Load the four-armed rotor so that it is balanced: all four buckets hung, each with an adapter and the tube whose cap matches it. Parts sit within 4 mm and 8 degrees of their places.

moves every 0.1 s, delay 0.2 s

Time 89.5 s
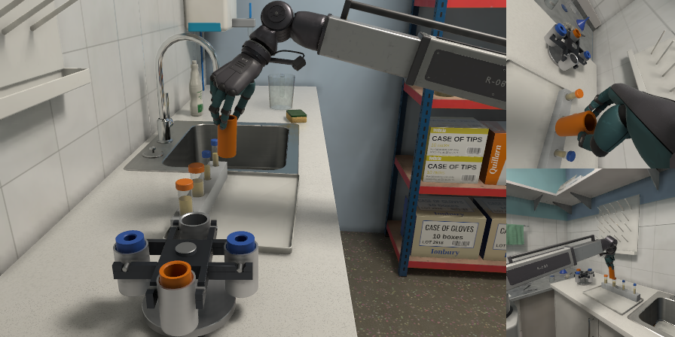C522 R483561479471594520444500417034t515521621i524571623m506570622r492528565l483531556e534519488

R490500443500493500500
R490500442500493500500
R489501442499494500500
R489501443499494500500
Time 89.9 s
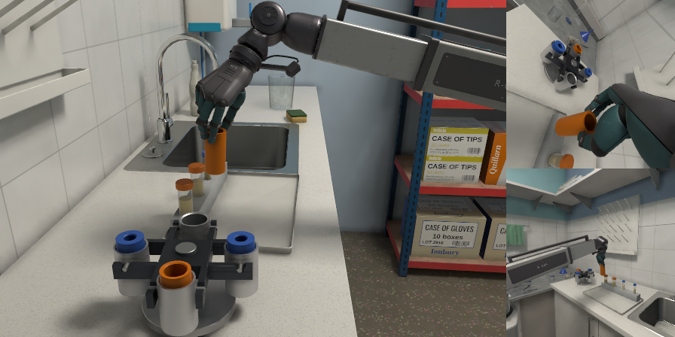C522 R479560454470594517452500412034t515521621i524571623m506570622r492528565l483531556e529519469

R490502446499494500500
R491504450499494500500
R493506462499495501500
R496507477
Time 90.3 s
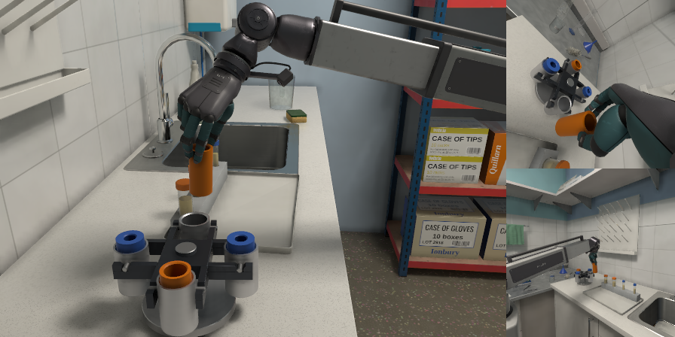C522 R475561430469594514460500408034t515521621i524571623m506570622r492528565l483531556e523519451

R498505490500499500500
hold
hold
hold
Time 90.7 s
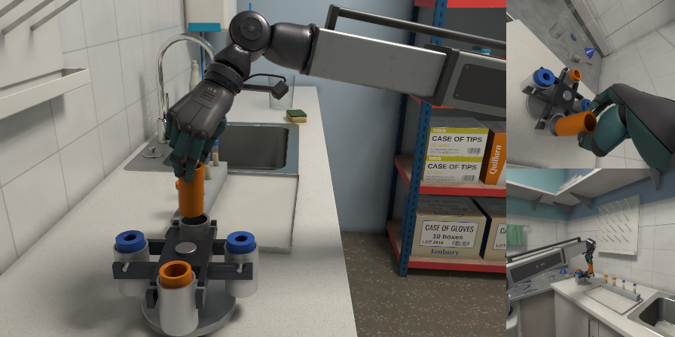C522 R473564418468594512464500407034t515521621i524571623m506570622r492528565l483531556e520521442

hold
hold
R500499502
hold
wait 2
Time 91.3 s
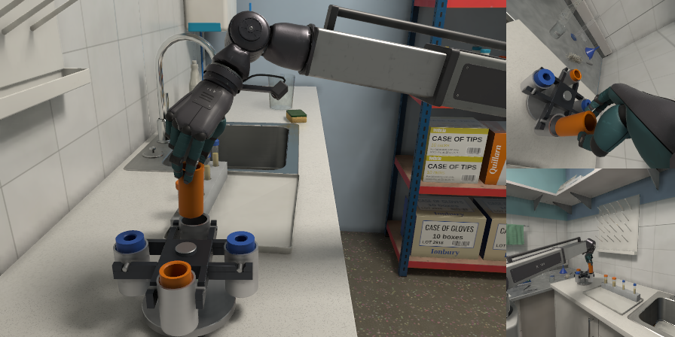C522 R473564418468594512464500407034t515521621i524571623m506570622r492528565l483531556e520521442

R500501502498500499500
R500503502497500497500
R500504502496500496500
R499505502496500497500
R499508502497500498500
